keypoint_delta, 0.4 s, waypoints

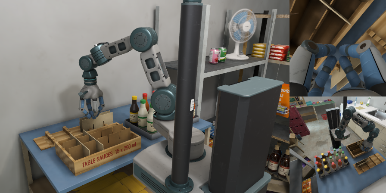R -252 465 1084, 0 100 1, -52 -1 85, 15, tips 0 -17 157, 17 0 156, 0 17 156, -16 0 156. Base. Camera 613, 0 32 95, 100 -1 0

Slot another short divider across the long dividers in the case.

R487497585516500509484500488t500498501i502500501m500503501r497500501 B500500500
